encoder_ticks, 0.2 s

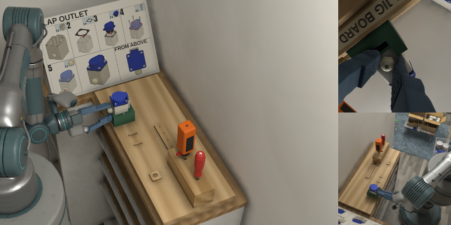R joints -55 73 125 -115 98 -112, 463 226 87, 99 -16 -1, 10 61 79, 24. Torso joints 331. Base. Camera -154 -936 1503, 41 54 -74, 82 -57 4
1425,2878,3470,737,3158,774,24,331,0,0,2048

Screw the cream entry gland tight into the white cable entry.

1427,2877,3470,735,3157,786,14,331,0,0,2048
